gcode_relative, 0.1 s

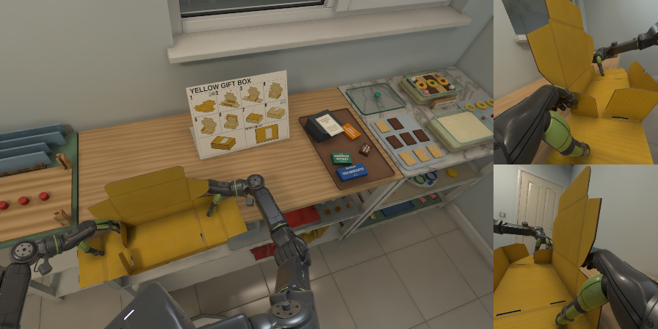R 520 -124 51, -17 77 -62, 51 61 61, 96, tips 16 -11 123, 21 99 126, 4 106 125, -12 107 122, -28 105 102. L 476 180 39, -15 -58 -80, -58 71 -41, 76, tips 9 2 124, 22 -88 125, 4 -91 125, -12 -91 122, -28 -93 108. Base. Camera 41 -78 980, 53 -24 -82, -32 -95 7

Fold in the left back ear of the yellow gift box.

T2 G91 G1 X-5.8 Y-7.8 Z2.3 A-3.2 B5.3 C6.4 S73.6
